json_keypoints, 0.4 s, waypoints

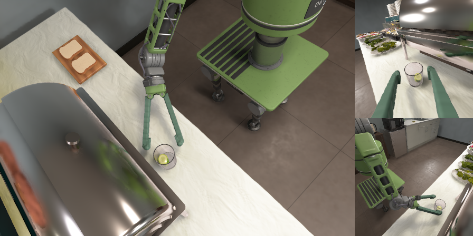R 161 -817 98, 69 -53 -49, -61 -79 0, 102. Camera 507 -902 927, -41 21 -89, 66 74 -14
{"arm": {"points": [79.0, -753.2, 156.9, 198.7, -768.9, 97.6, 124.2, -865.4, 98.0]}}

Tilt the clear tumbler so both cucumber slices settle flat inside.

{"arm": {"points": [45.7, -712.9, 218.4, 162.0, -729.0, 152.5, 85.1, -823.7, 152.9]}}
